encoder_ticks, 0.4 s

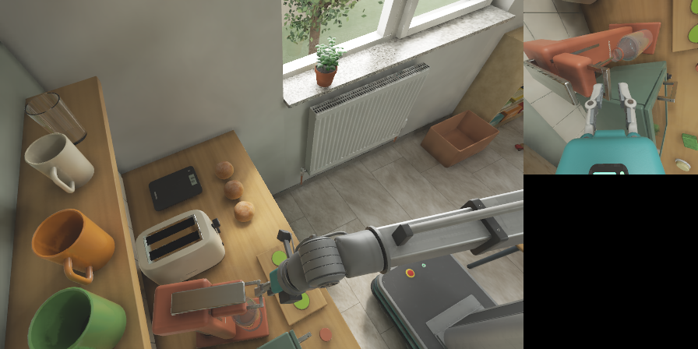R joints -76 132 160 -2 -55 -86, 275 854 1276, 17 54 -82, -25 -78 -57, 22. Torso joints 936. Camera 140 868 1921, 54 -18 -82, -43 -90 -8
1188,132,160,2023,1419,1072,22,936

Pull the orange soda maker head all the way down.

1188,146,174,2028,1358,1069,22,937
